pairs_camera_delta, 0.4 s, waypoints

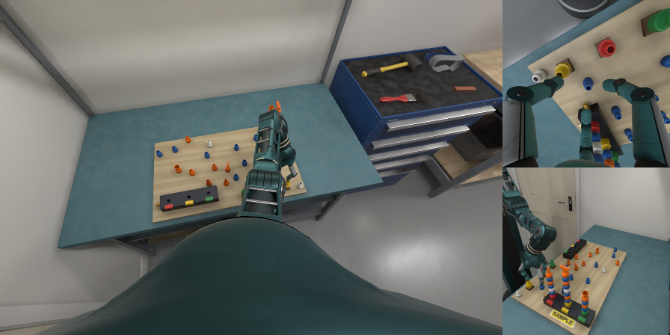R 114 11 868, 0 52 86, -72 -60 36, 66, tips 0 -48 153, 33 19 153, -33 19 153. Base. Camera 841, 0 -51 -86

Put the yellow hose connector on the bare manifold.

position x=+5 y=+6 z=-5 rotation rx=+0.2 ry=-5.0 rz=-8.4 grip=-27 thumb thumb_x=+0 thumb_y=+16 thumb_z=-3 index index_x=-16 index_y=-9 index_z=-5 middle middle_x=+16 middle_y=-9 middle_z=-5
